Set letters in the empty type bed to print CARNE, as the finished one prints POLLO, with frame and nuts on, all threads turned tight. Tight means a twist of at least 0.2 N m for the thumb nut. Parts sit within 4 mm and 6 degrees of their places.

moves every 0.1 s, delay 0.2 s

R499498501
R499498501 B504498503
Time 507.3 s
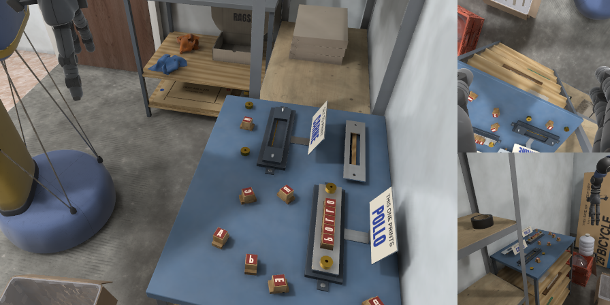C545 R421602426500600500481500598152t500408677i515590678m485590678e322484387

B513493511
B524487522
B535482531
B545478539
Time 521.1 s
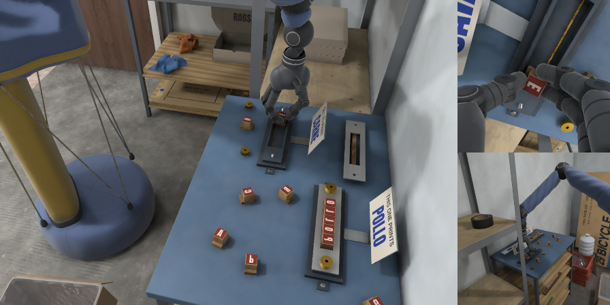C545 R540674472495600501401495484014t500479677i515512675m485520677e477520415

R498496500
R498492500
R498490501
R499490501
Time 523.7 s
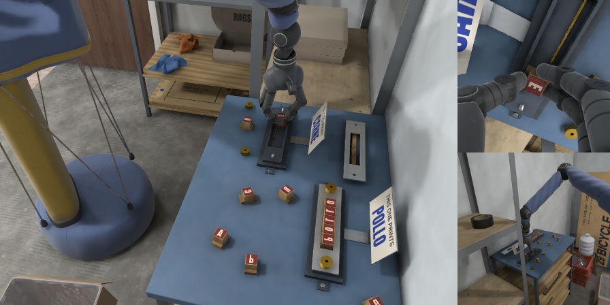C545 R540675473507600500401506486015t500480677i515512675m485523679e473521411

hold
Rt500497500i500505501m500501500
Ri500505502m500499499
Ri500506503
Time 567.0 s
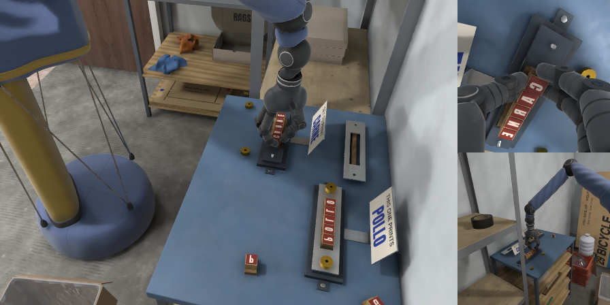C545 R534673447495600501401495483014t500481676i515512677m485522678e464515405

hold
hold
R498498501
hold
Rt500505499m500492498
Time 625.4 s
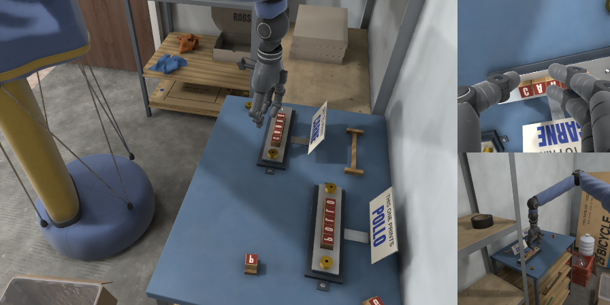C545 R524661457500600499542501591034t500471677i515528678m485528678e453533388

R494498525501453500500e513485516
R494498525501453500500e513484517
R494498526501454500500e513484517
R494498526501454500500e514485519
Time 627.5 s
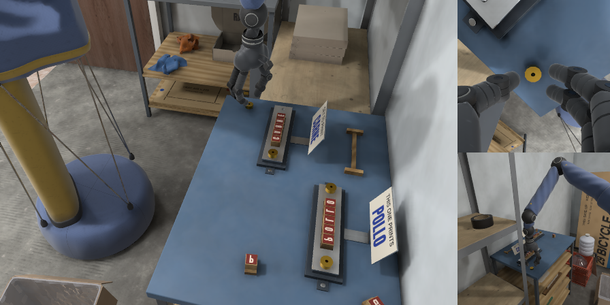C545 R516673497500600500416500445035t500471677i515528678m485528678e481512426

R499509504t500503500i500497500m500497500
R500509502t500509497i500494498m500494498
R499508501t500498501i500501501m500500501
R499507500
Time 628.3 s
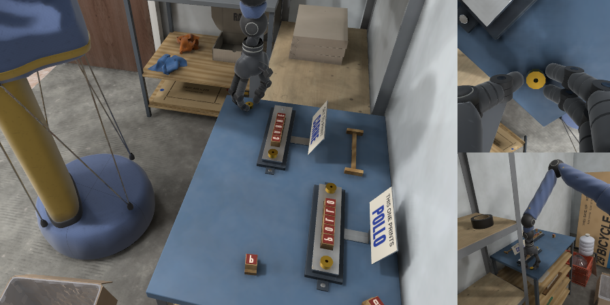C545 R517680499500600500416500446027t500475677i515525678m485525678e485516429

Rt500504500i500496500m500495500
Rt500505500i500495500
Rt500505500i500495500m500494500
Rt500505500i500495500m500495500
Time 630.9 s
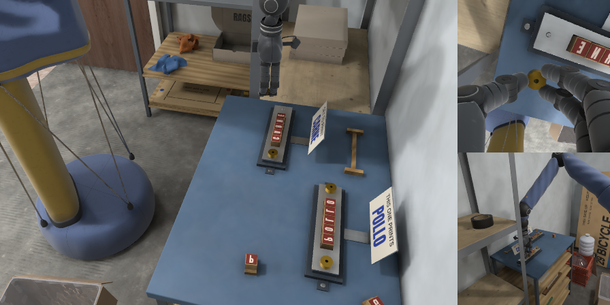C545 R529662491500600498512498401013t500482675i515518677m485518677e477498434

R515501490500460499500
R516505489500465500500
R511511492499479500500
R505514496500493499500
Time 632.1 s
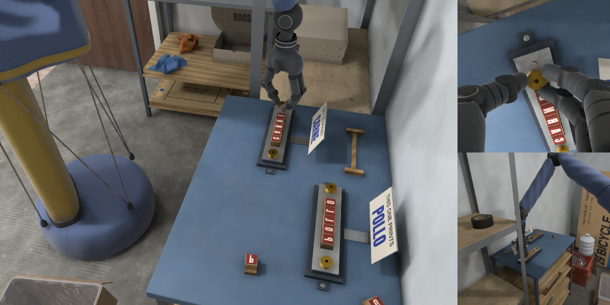C545 R540670484503600497582496443013t500482675i515518677m485518677e482497442

R502502507500489500500t500522490m500482493
R502502507500489500500
R501501506501491500500
R500501503501495500500
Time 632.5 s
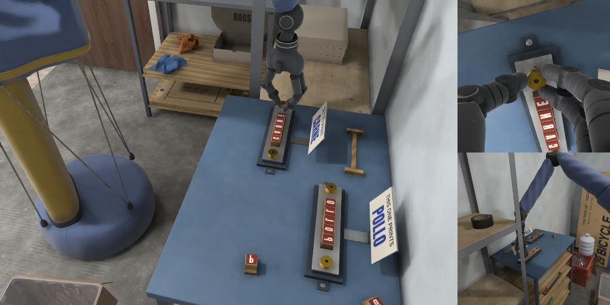C545 R541671486503600498588496452013t500482675i515518677m485518677e483498444

R499502501
R499502500
R499502500
R499502501
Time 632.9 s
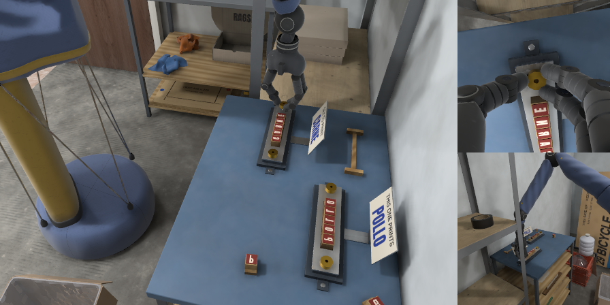C545 R541672487503600499591497458013t500482675i515518677m485518677e484498446

R498501501
hold
hold
R500499501500521500500
R500499501500543501500
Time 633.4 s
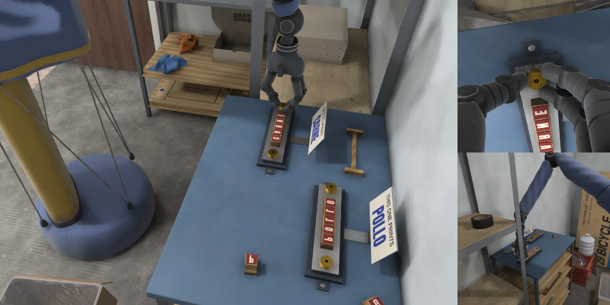C545 R541674487503600499591497458013t500482675i515518677m485517677e485499446

R500499501501550501500m500483493
R500499501501550500500
R500499501501550500500
R500499500501551501500
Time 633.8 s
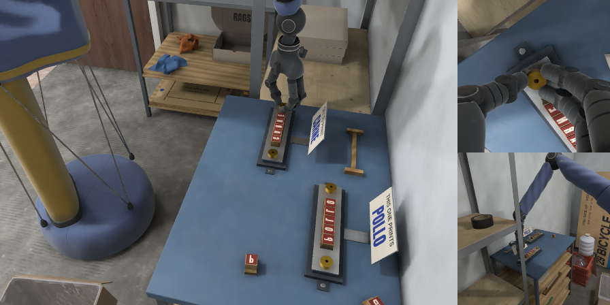C545 R541674488501600498558498419013t500482675i515518677m485517677e485504440

R500498500501550500500
R500499500500550500500
R500499500500550500500
R500498500500549500500
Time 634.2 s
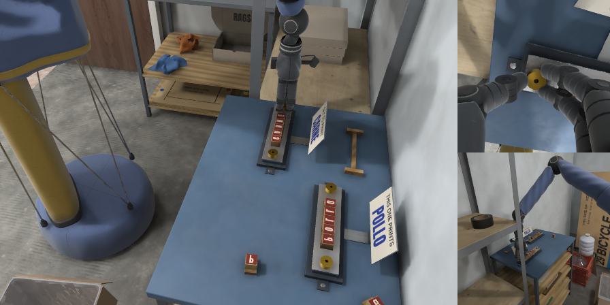C545 R542674488500600500484500401013t500482676i515518677m485517677e484511431

R499498499500548500500
R499499499500548500500
R499498499499548500500
R498498499499548500500
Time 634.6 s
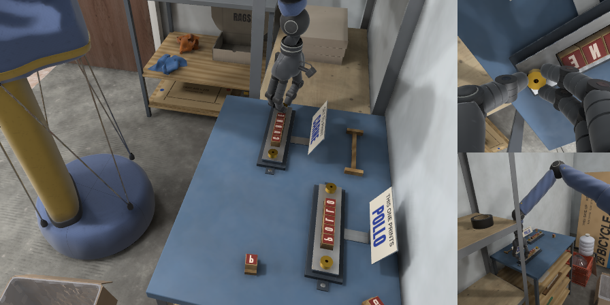C545 R543674487500600501421500439013t500481676i515518677m485517677e483518424

R498498499500548500500e500520489
R498498499500548500500
R498498499500548500500
R497498499499549500500
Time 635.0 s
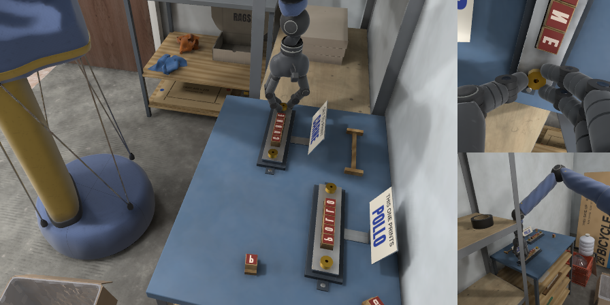C545 R543674487500600500400500508013t500481676i515518677m485517677e482525419

R497498500499548500500
R497498500500548500500e500516493
R497498500500548500500
R497498500500548500500
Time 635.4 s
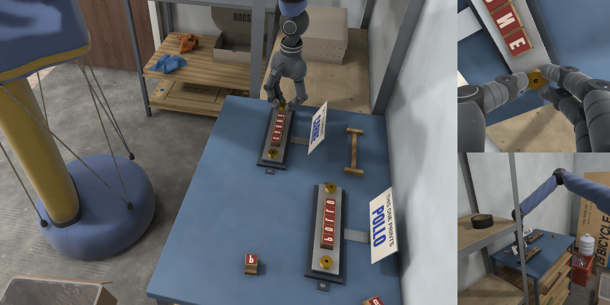C545 R543674486500600500432500573013t500481676i515518677m485517677e481530415

R497498500500548500500
R497498501500548500500e500513495
R497497501500548500500
R497498501500547500500
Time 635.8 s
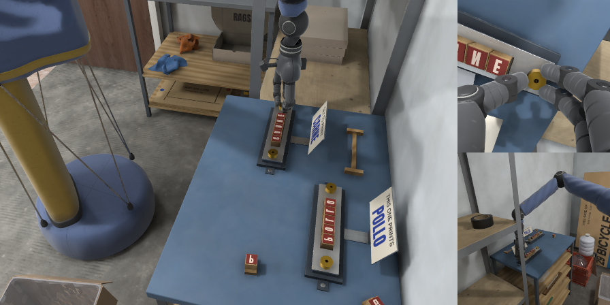C545 R542674486500600500499500600013t500482676i515518677m485517677e480535412

R497498501500546500500t500521491i500482493
R497497502500546500500e500511496
R498497502500546500500
R498498502500546500500t500513495i500489496m500490497
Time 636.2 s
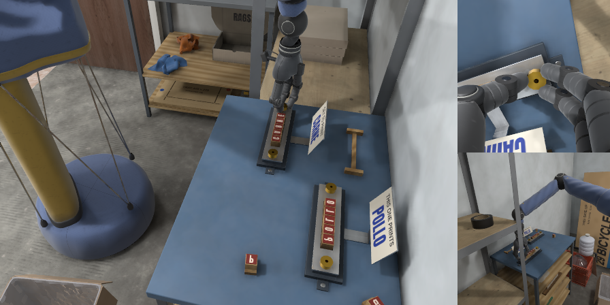C545 R542674486500600500566500575013t500482676i515518677m485517677e480539410

R498497502500546500500t500502499i500498499m500498499
R498497501500544500500t500499500i500501500m500501500
R499500501500528500500t500498500i500502500m500502500e501507499
R500501501500510500500t500497500i500503500m500503500
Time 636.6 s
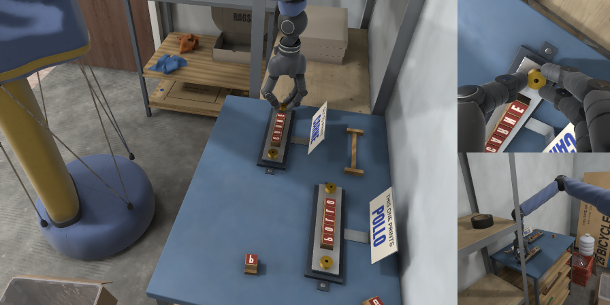C545 R541674487500600500599500515015t500481676i515519678m485518678e480542409

R500501500
Ri500502500
Rt500499499
hold
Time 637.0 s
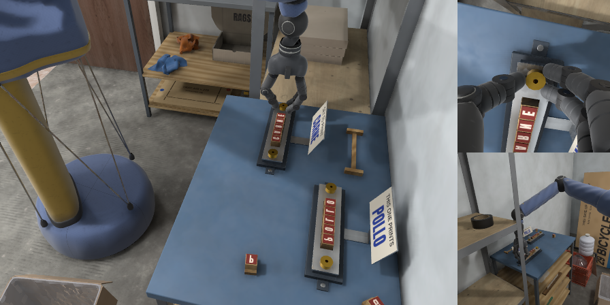C545 R542674487500600500599500489021t500477676i515522678m485521678e480543409

R498498501500498499500
R498492501500482500500
R499486501500463500500t500500501m500502500
R500487501500454500500t500499501i500501500e499495500
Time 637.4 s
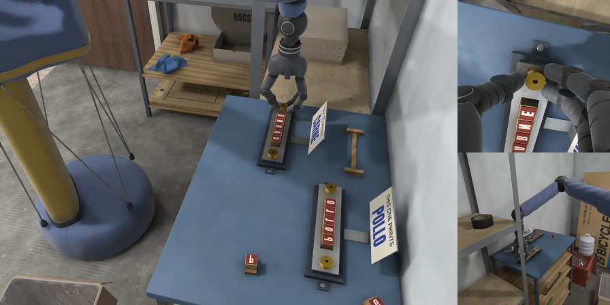C545 R541674487500600500600500494023t500477675i515522678m485522678e480543409

R499494500500453500500e500497501
R499498500500453500500t500498500m500501500e501494503
R499498500500452500500t500499500i500501500
R499498500500453500500
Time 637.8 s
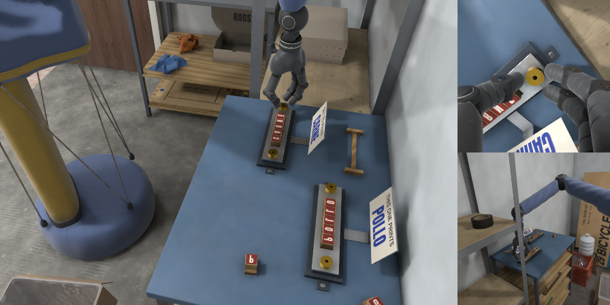C545 R542671487500600500581500559025t500476676i515523678m485523678e479540409

R499498500500453500500
R499498500500452500500e502495504
R499498500500452500500
R500498500500452500500
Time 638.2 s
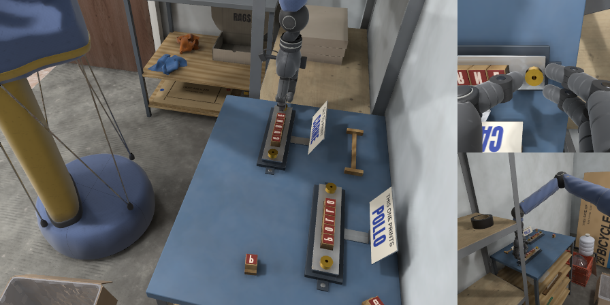C545 R542671487500600500520500598026t500475676i515524678m485524678e480536411

R500498501500452500500
R499498501500453500500e502494505
R499498501501452500500
R499498501501452500500
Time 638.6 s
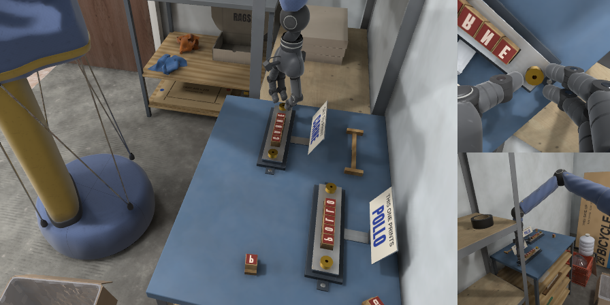C545 R542670487500600500449500586026t500475676i515524678m485524678e480531414

R499498501500452499500
R498499501500453499500
R499498501500452500500
R499497501500452500500e502491507
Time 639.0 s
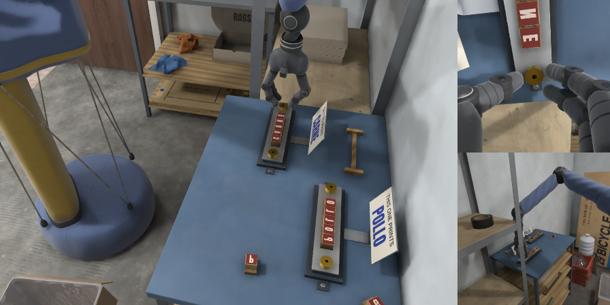C545 R542671487500600500404500530026t500475676i515524678m485524678e481527416

R499498501501453500500
R498499500501453500500
R498498500500453500500
R498497501500452499500
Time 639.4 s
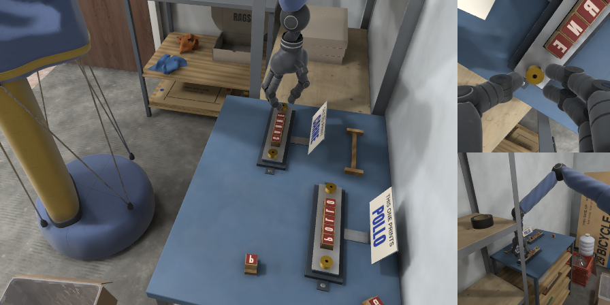C545 R542671487500600500409500458026t500475676i515524678m485524678e481522420

R498497502500451499500
R498499501500450500500
R498499500500450500500
R498498500501450500500e503490513
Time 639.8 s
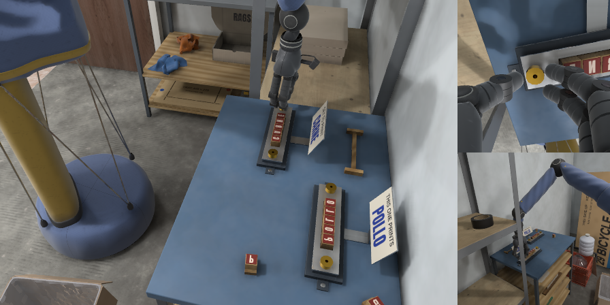C545 R542670487500600500462500408026t500475676i515524678m485524678e482514426

R498501501501451500500t500502500i500498500m500498500
R497506501500451500500t500509497i500493498m500492498
R497507500500453500500t500504500i500496500m500495500
R498503500500458500500t500503501i500496501m500496501
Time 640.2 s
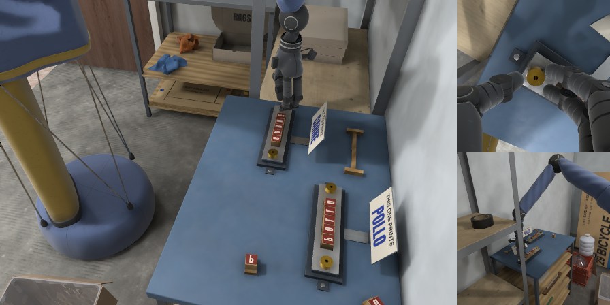C545 R542672488500600500536500407025t500476676i515523678m485523678e483508433

R498500500500474500500t500496502i500502501m500502501
R498499500501500500500t500509496i500493497m500493497
R499499501501523500500t500521490i500484493m500483493
R500499501500539500500t500522490i500482493m500482493
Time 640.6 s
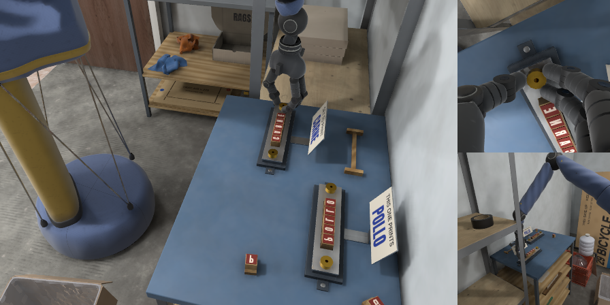C545 R541673487499600499576500435019t500478676i515521678m485520678e485503441

R500499501499547500500t500519492i500484494e500520480
R500499501499550500500t500521490i500483493m500482492
R500499500499550500500t500525487i500480491m500479490
R500499500499550499500
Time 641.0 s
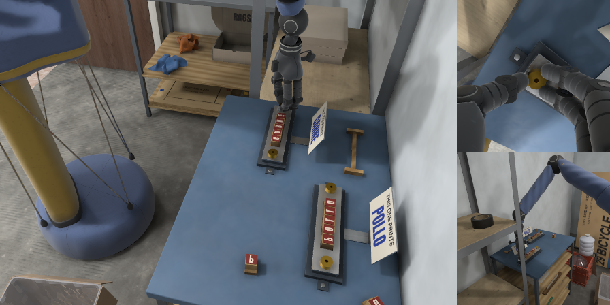C545 R542673488499600500525500403013t500482675i515518677m485517677e484509434

R499499500499548499500t500527487i500478491m500478491
R499499500500548500500t500526487
R499500499500548500500
R499502499500549500500t500518491i500480492m500481492
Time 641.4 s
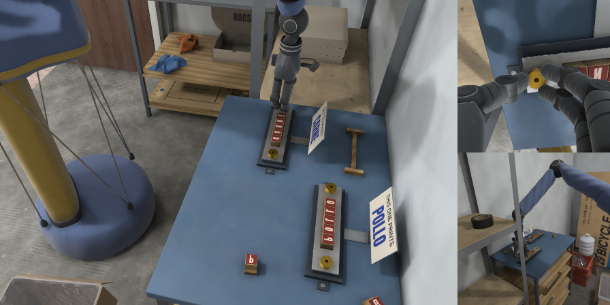C545 R542673488500600500452500412011t500484674i515518676m485516676e483516427

R500502499499549501500e501520489
R499502499499548501500t500516493i500483493m500484493
R499502499499548500500t500514494i500484494m500485494
R498502499499548500500t500513494i500485494m500486494
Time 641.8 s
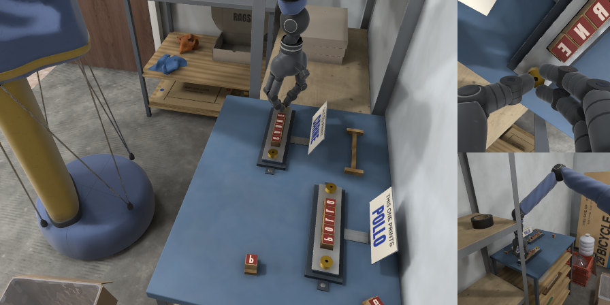C545 R543673487500600500405500468002t500490672i515516676m485514676e482523421

R498503499500548501500t500510496i500487495m500488495
R498503499500548501500t500509497i500489496m500490496
R497503499500548500500t500506498i500491497m500492497e500516492
R497503499500548500500t500505498i500492497m500493497
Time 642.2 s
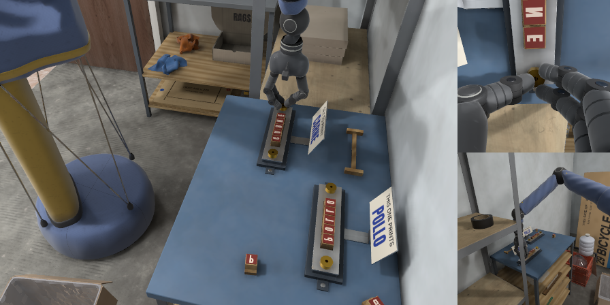C545 R543673487500600500409500541002t500489672i515516677m485513676e481528416

R497503499500548501500t500503499i500494498m500494498e501516494
R497503499500548501500t500502499i500495498m500496498
R497503500500548501500t500502500
R496503500500547501500t500501500i500496499m500497499
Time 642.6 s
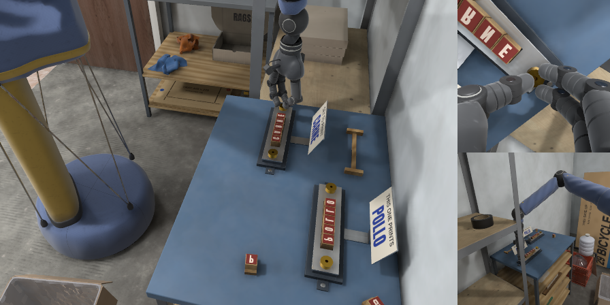C545 R542672487501600500460500592003t500489672i515515677m485513676e480534413

R496503500500547500500t500502500m500497499e500514495
R496503500500547500500i500496499m500496499e500514495
R496503500500547501500e500513495
R496503501500545501500
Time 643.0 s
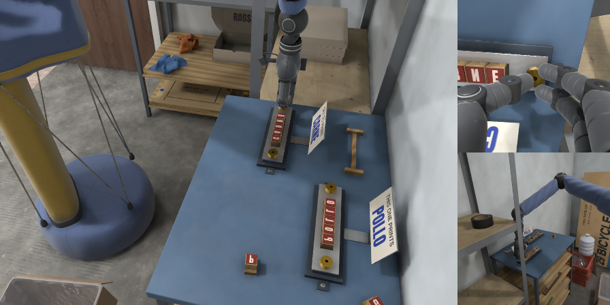C545 R542672487501600499532500595003t500489673i515515677m485513676e480537411

R496504501500546500500t500501500i500497499m500497499
R496504502500547500500t500500501m500498499
R496503502501546500500i500498499
R496503502501546500500t500498501i500499499m500499500e500511497
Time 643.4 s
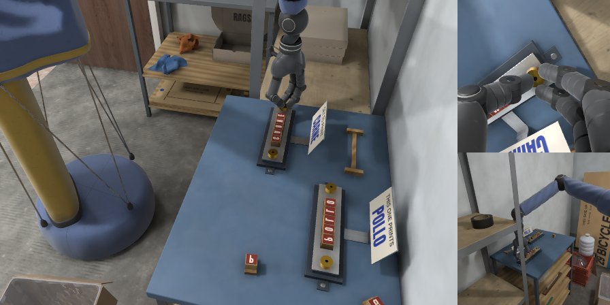C545 R542673487500600499586500551003t500489673i515515677m485513676e480541410

R497504502500546500500t500493502i500503500m500504500e501511498
R497503503500542500500t500487503i500507501m500509501e502509500
R497503502500526500500t500486504i500508502m500510502
Rt500483505i500508502m500510502
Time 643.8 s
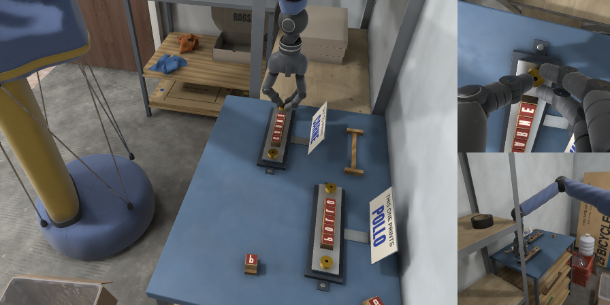C545 R541673487500600500599500483004t500489672i515517676m485514676e480544408

Rt500483506i500504501m500505501
Ri500501500m500502500
R499497501500497499500t500499500
R499492501500480499500t500503499
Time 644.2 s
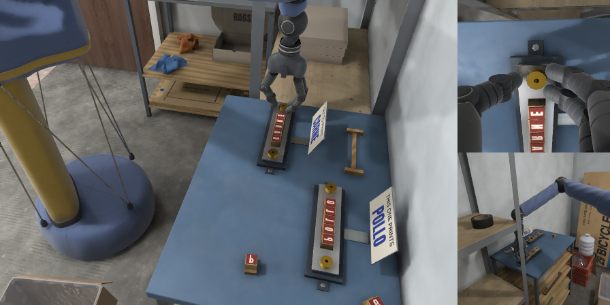C545 R541674487499600500595501469030t500472677i515524678m485524678e480545408

R499488501500461500500t500504499
R499490500500454500500e500494502
R500495500500452500500e500497501
R500498500500452500500e501497502
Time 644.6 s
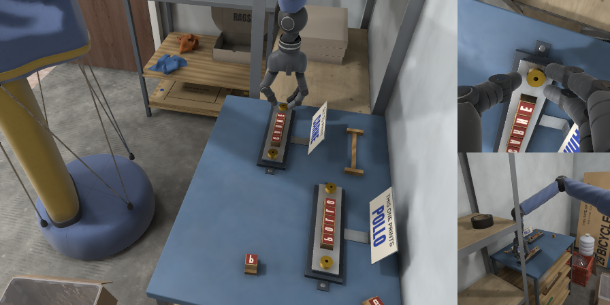C545 R541671487500600500600500508028t500473677i515524678m485524678e479543408

R499498499500452500500
R499498499500452500500
R499498501500453500500
R499499501500452500500e503496505
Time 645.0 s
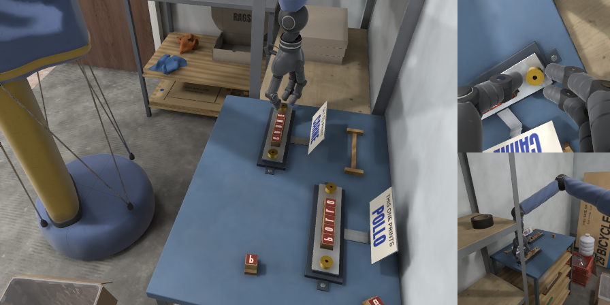C545 R542671487500600500569500573027t500474677i515524678m485524678e479540409

R499498500500452500500
R499498500500453500500
R500498501500453500500
R499499501500452500500e504481513
